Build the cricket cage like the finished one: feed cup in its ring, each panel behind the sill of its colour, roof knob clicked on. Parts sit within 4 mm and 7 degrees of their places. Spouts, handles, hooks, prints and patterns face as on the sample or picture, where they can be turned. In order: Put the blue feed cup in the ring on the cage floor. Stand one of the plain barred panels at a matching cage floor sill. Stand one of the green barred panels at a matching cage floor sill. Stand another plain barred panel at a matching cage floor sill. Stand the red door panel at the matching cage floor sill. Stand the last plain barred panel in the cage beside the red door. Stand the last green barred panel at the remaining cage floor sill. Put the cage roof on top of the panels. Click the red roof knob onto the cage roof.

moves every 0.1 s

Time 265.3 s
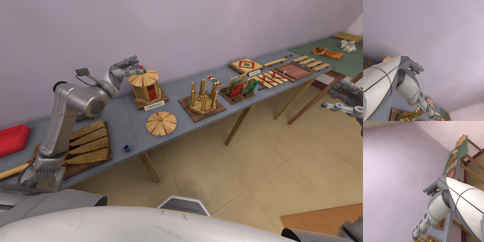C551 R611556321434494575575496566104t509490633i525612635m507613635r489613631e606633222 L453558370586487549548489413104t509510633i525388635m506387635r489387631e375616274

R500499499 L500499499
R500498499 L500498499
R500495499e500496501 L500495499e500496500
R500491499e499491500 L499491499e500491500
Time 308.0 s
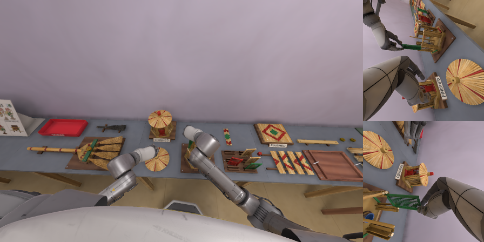C551 R514653348530577557414496550000t517542634i517560635m507549568r489546560e575642248 L451667329482574564404501473025t514478634i516420635m507453580r489457571e381626224

R496530491506500496500
R497536493506500497500
R498538495
R500535497501500499500
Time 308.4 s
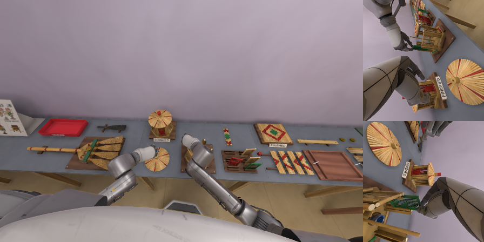C551 R513666346532572561414496550000t517542634i517560635m507549568r489546560e573644239 L451667329482574564404501473025t514478634i516420635m507453580r489457571e382626224

R501530499
R501523499t501507498i501493498
R501514499t500501500i500499500
R501506498t500499500i500501500
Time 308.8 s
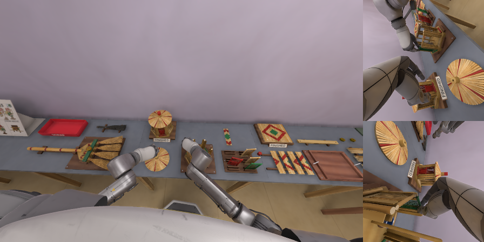C551 R513677346533572561414497550000t517541635i517561636m507549568r489546560e571645236 L451667329482574564404501473025t514478634i516420635m507453580r489457571e382626224

hold
Rt500499499i500501499
Rt500499500
Rt499495500i499504500
R501498499t499495500i499506500m500499505r500498505
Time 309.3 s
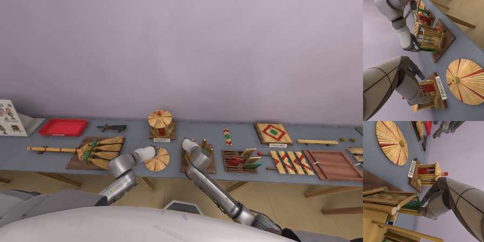C551 R513677346533572561414497550001t517539634i517563635m507549568r489546560e571645236 L451667329482574564404501473025t514478634i516420635m507453580r489457571e382626224

R501492500501499501500i499505500m500499504r500497507
R502482500501500501500i500502500m500499508r500498508
R505469499500502501500r500499506
R510460497499505501500m499501505r500500504
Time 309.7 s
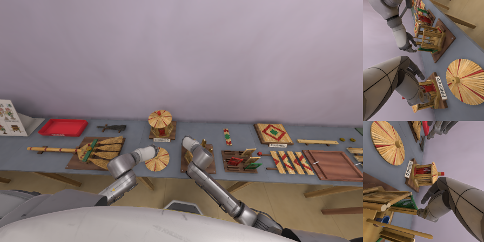C551 R514670346532572562414495551007t516535634i517568635m507547575r489543569e573645237 L451667329482574564404501473025t514478634i516420635m507453580r489457571e382626224

R521461495499509501500i500499500m499500502
R533470492499513501500m500500502
R544484490498515501500m500500502r500500501
R550496489498515501500m500500502
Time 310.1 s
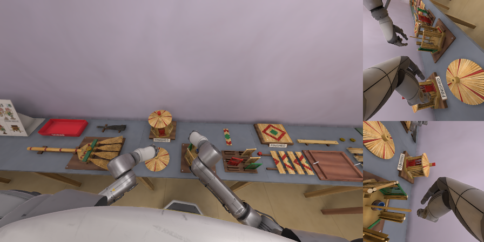C551 R524658344539573556421495562007t516535634i517567635m507547578r489543571e574645234 L451667329482574564404501473025t514478634i516420635m507453580r489457571e382626224

R552506489498516502500m500500502e511499478
R552512489498516502500
R551513489499516501500
R551513489499516501500
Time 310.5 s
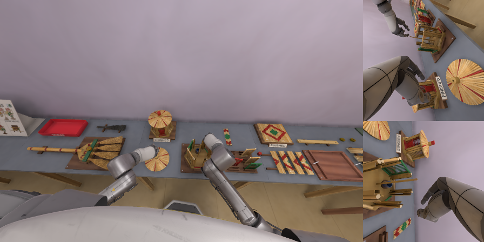C551 R545661339547577544437495578006t516535634i517567635m507547580r489543571e578644225 L451667329482574564404501473025t514478634i516420635m507453580r489457571e381626224

R551513489498516501500
R551512489498516501500
R552512489498516501500
R552511489498515501500
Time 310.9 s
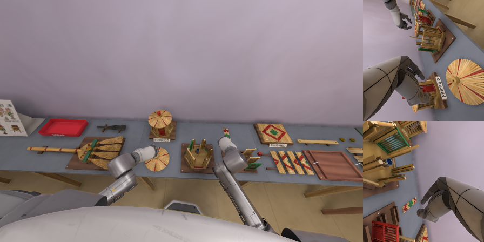C551 R567666335554579530456496590006t516535634i517567635m507547580r489543571e580643218 L451667329482574564404501473025t514478634i516420635m507453580r489457571e381626224

R552510489498515501500
R552510489498516501500
R552509489498516501500
R551509489498515501500
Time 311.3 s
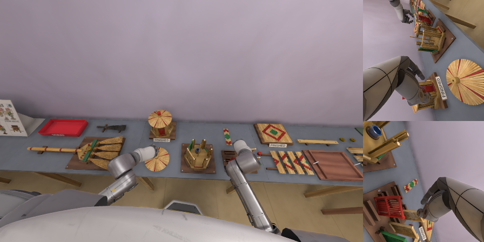C551 R592672329557581513480498598006t516535634i517567635m507547580r489543571e582643215 L451667329482574564404501473025t514478634i516420635m507453580r489457571e381626224

R549508489499512501500e512497497
R544508490499509501500e514496496
R533505492500506500500e512496496
R521503495e508496497
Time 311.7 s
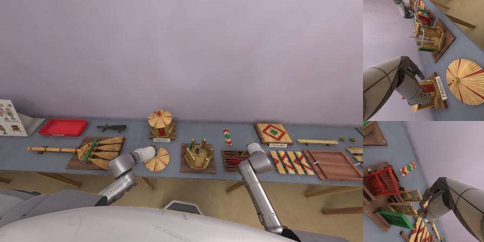C551 R609675325557582504494499600006t516535634i517567635m507547580r489543571e587641213 L450667329482574564404501473025t514478634i516420635m507453580r489457571e381626224

R510501497
hold
hold
hold
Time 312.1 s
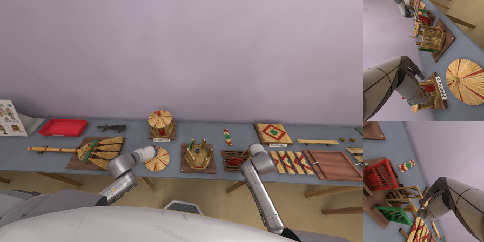C551 R612676325557582504495499600006t516535634i517567635m507547580r489543571e588640212 L450667329482574564404500473025t514478634i516420635m507453580r489457571e381626224

hold
R499499499
hold
R499499499
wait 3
R500504500
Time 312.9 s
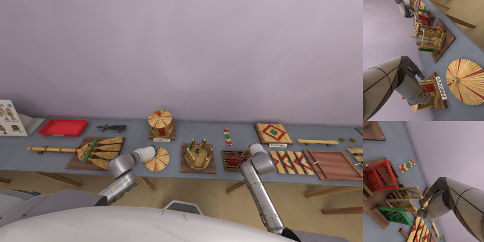C551 R612675325557582504495499600006t516535634i517567635m507547580r489543571e588640212 L450667329482574564404501473025t514478634i516420635m507453580r489457571e381626224

R499509500499500500500
R499513499
R500514499t500501500i500499500
R500510499t501505500i500495500
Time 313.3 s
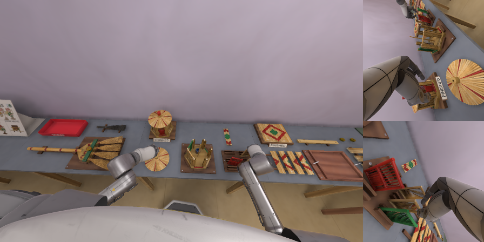C551 R612680325557582503495500600006t516535634i517567635m507547580r489543571e587641213 L450667329482574564404500473025t514478634i516420635m507453580r489457571e381626224

R500505499
Rt501504500i501495500
Rt501504500i501495500
Rt501504500i501495500
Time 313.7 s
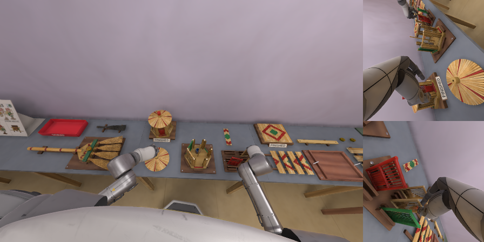C551 R612682325557582503495500600000t517539634i518561636m507547580r489543571e586641213 L450667329482574564404501473025t514478634i516420635m507453580r489457571e381626224

Rt500501500i500498500
R500498498t501505498i501494498m500500499r500500499
R501493498t501510496i502490495m500500496r500500497
R500485499t501513495i502488495
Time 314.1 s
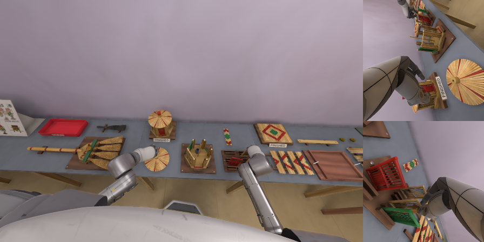C551 R612681325557582503495500600000t517540634i518559636m507547579r489543570e587641212 L450667329482574564404500473025t514478634i516420635m507453580r489457571e381626224

R496476501t501512496m500500497r500500497
R489469503500500501500t501512496i501488496m500500497r500500497
R477466507t501512496m500500497r500500497
R466466510501501502500t501512496m500500497r500500497
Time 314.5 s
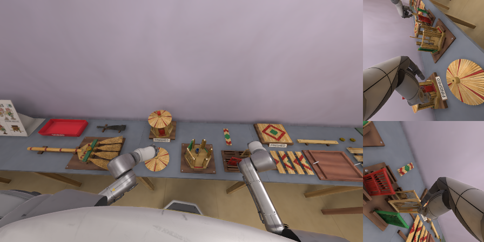C551 R607669326557582503494500600000t517541634i517559635m507548574r489543566e587641215 L450667329482574564404500473025t514478634i516420635m507453580r489457571e381626225

R459468513501502502500t501512496m500500497r500501497
R457470514500502502500t501512496m500500497r500501497
R456472515500502503500t501512496m500500497r500501497
R456473515501501503500t501512496m500500497e486503534
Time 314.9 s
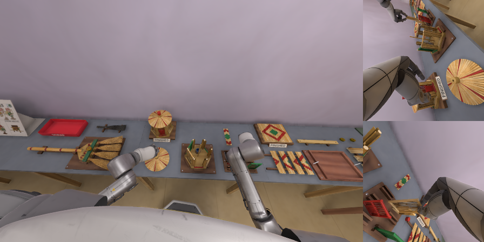C551 R589657332554584503497499600000t517541634i517559635m507548571r489544563e577645227 L451667329482574564404500473025t514478634i516420635m507453580r489457571e381626224

R455476515501501503500t501512496m500501497r500501498e497499536
R455479515501501503500t501512496e502496539
R453481516501502503500t501512496r500502499e500494541
R452484516t501512496e496493542
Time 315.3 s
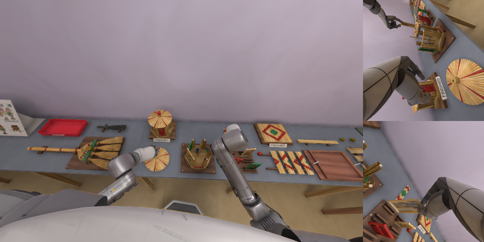C551 R572649338551586503498497600000t517541634i517559635m507549568r489545561e576643243 L451667329482574564404500473025t514478634i516420635m507453580r489457571e381626224

R451487516501501503500t501512496e494492542
R451491516501501504500t501512496e484493537
R451493516501501503500t501512496e471495531
R451496516500501503500t501512496e464495526
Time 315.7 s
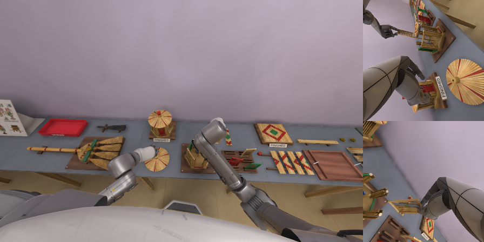C551 R551644345548588503501496600000t517541634i517559635m507549568r489547560e569641258 L451667329482574564404500473025t514478634i516420635m507453580r489457571e381626224

R453499515501501503500t501512496e465495522
R457502514t501512496e469494518
R469505510t500512496e479496511
R483507505500500501500t500512496
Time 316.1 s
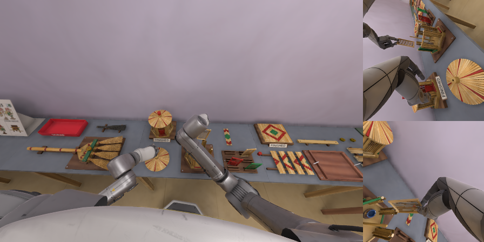C551 R532644352546589503502495600000t517541634i517559635m507549568r489547560e557638265 L451667329482574564404501473025t514478634i516420635m507453580r489457571e382626224

R494505501t500512496
Rt500512496
R501499499501500501500t500512496
Rt500512496
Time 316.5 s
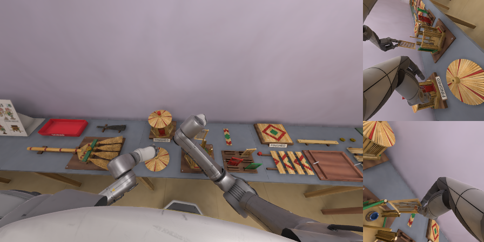C551 R529646353545589503502495600000t517541634i517559635m507549568r489547560e555638265 L451667329482574564404501473025t514478634i516420635m507453580r489457571e382626224

Rt500512496
Rt500512496
Rt500512496
R502500498t500512496
Rt500512496
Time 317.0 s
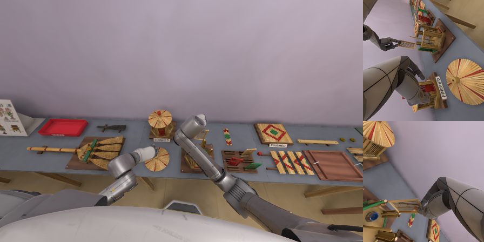C551 R529646353545589503503495600000t517541634i517559635m507549568r489547560e555639265 L451667329482574564404501473025t514478634i516420635m507453580r489457571e382626224

R502499498t500512496
Rt500512496
Rt500512496
Rt500512496
R501501500500499500500t500512496
R501504500500498500500t500512496
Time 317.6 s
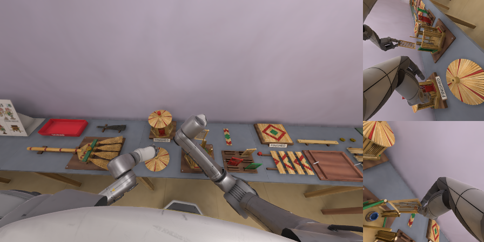C551 R529646353545589504502495600000t517541634i517559635m507549568r489547560e556639265 L451667329482574564404501473025t514478634i516420635m507453580r489457571e382626224

R502505500500498500500t500512496
R504504499t500512496i502487495
R504504499t500512496
R501505499500500499500t500512496
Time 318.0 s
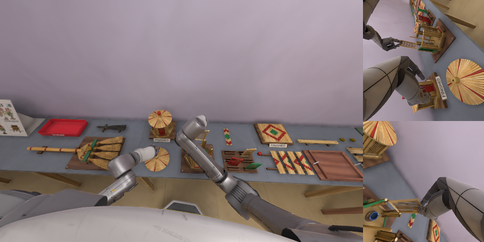C551 R530648353545589504500495600000t517541634i517559635m507549568r489547560e557639264 L451667329482574564404501473025t514478634i516420635m507453580r489457571e382626224

R497509499501500497500t500512496
R493514498501500494500t500512496
R491523497501500492500t500512496
R490531498501500492500t500512496
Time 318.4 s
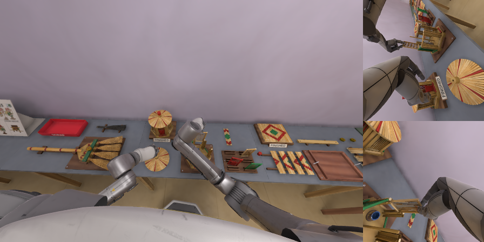C551 R528655353552585505500494600000t517541634i517559635m507549568r489547560e556639263 L451667329482574564404501473025t514478634i516420635m507453580r489457571e382626224

R493536498501500494500t500512496
R497537498500500497500t500512496e502501496
R500535498t500512496
R501530499t500512496
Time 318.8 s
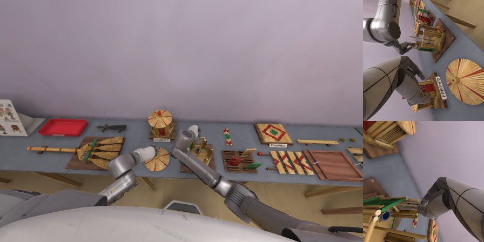C551 R526670353557582505500494600000t517541634i517559635m507549568r489547560e556640261 L451667329482574564404501473025t514478634i516420635m507453580r489457571e382626224

R501522499t500506498i501494498
R501512499t500499500i500499500
R501505499i500501500
hold
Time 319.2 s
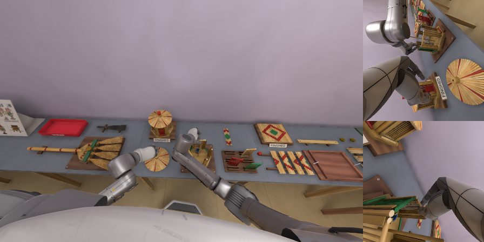C551 R526677353557582505500494600000t517539634i517560636m507549568r489547560e556640260 L451667329482574564404501473025t514478634i516420635m507453580r489457571e382626224

Rt500499500i500501500
R501499499i500501500
Rt499495500i499505500m500500501
R500497499i499506500m500501504r500498505
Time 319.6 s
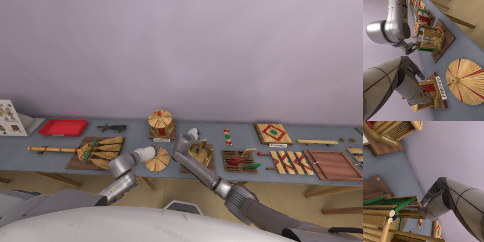C551 R526677353557582505500494600002t516538634i517562636m507549568r489547560e556640260 L451667329482574564404501473025t514478634i516420635m507453580r489457571e382626224

R500490499501500500500i499505500m500499507r500497507
R503481497t500499500m500498508r500497507
R510471494500501500500r500499506
R519469490499503500500m499500502r500500504
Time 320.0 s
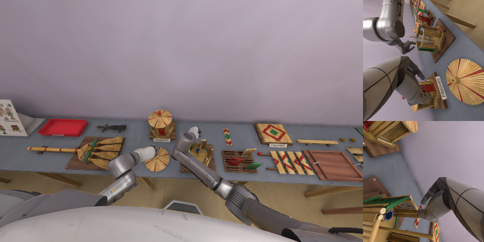C551 R527672352557582506500493600007t516534634i517567636m507547576r489543567e557641259 L451667329482574564404501473025t514478634i516420635m507453580r489457571e382626224

R533477483499505500500m499500502r500500503e518503491
R544490478499506499500m500500502e526505483
R550501474498506499500e529505476
R551507474498506500500m500500502e529504473
